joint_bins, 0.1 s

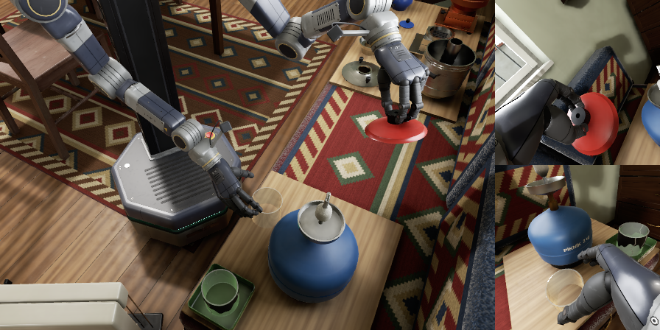R joints -104 18 81 75 -23 -22 64, 467 116 143, 23 67 -71, 95 -32 0, 96, tips 15 -12 123, 21 106 124, 4 106 126, -13 107 121, -28 104 103. L joints 49 48 -31 90 40 -71 -9, 614 370 450, 37 -3 -93, -92 6 -38, 24, tips 14 -26 124, 23 -65 125, 6 -66 125, -10 -43 56, -22 -42 51. Torso joints 415. Base. Camera 974 -150 976, -56 27 -78, 45 89 -1

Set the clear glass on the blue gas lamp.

134 131 125 123 127 131 126 255 128 128 128 128 128 128 128 128 128 128 128 128 128 128 128 128 128 128 128 128 128 128 25 128 128 128 128 128 128 128 128 128 128 128 128 128 128 128 128 128 128 128
